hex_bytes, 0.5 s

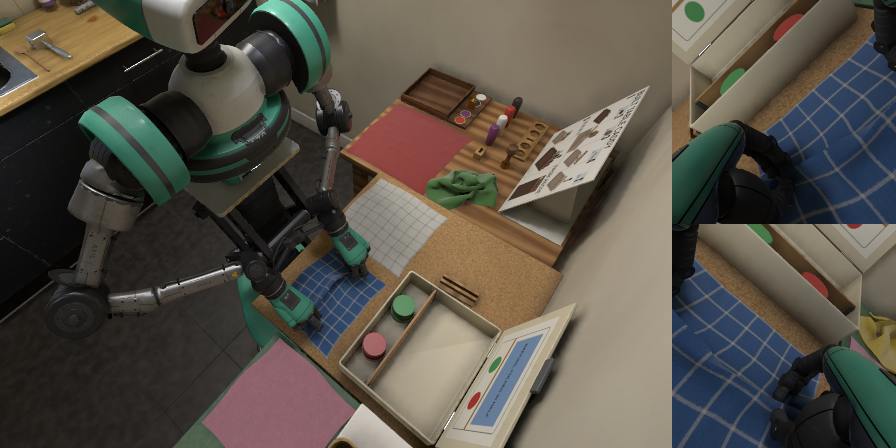R -139 913 316, 1 100 0, 81 -1 -59, 16, tips 17 42 118, 22 65 123, 6 82 124, -10 40 62, -21 39 56. L -21 912 446, 0 100 0, -68 0 73, 0, tips 17 -49 117, 23 -62 124, 6 -65 122, -10 -40 58, -21 -40 53. Base. Camera 926, -6 84 55, 100 7 0

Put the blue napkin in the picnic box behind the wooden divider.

7F5800804800800800FFF80A86C7E58007787E48027897EE8028057DA7F680E7CF7F67FC7FC800800800FFF80C7C97EE7F48427F88008357F77F57EB7EA7F97ED7EA800800800
